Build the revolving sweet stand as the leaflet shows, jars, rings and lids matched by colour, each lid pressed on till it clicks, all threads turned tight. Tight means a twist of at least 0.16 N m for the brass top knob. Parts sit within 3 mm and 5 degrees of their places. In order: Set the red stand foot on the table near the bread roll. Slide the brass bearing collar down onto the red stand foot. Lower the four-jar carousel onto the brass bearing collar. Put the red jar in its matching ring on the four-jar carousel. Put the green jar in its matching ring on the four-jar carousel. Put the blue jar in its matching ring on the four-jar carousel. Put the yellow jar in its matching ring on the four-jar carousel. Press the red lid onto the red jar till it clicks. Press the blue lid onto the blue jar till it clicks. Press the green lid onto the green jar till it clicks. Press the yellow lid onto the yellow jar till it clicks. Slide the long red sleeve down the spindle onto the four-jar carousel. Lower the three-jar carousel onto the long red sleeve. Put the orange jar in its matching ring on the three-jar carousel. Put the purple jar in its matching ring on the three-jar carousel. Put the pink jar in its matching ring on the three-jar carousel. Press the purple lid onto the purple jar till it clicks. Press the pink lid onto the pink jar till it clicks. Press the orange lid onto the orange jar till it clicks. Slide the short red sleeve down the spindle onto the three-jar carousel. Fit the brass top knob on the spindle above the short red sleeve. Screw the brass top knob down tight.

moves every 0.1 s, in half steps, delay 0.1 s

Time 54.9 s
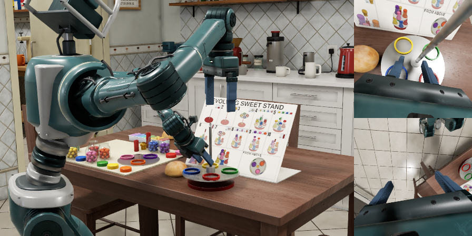C510 R527548574499600500462499592110e492526515 L521616698551572547569500427046e463547733

L410474564488476511500
L406482569488472511500
L407488573486472513500
L410494575486474511500e406484557
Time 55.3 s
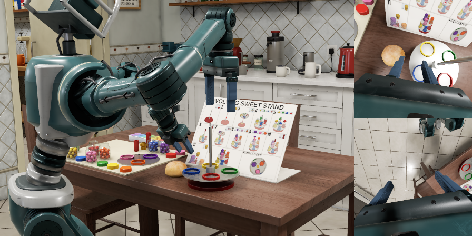C510 R527548574499600500462499592110e492526515 L503610710538579548579499439046e449543746

L412498574486474509500
L412500574484474510500
L412502576484474510500
L414502576486474509500
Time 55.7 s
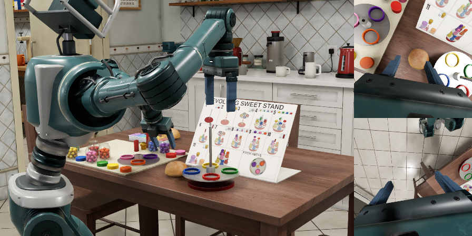C510 R527548574499600501462499592110e492526515 L483609725523587544589499455064e426540757

L416504575485474507500
L416506575483474506500
L416506575483474506500
L416506575485474505500
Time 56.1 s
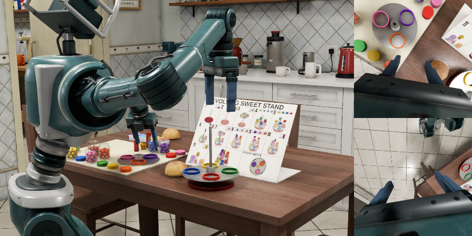C510 R527548574499600500462499592110e492526515 L465610741511593536596499473064e398541760

L416506577484474503500
L416508577482474504500
L416508575482474502500e411512458
L418508573484474501500e422512460
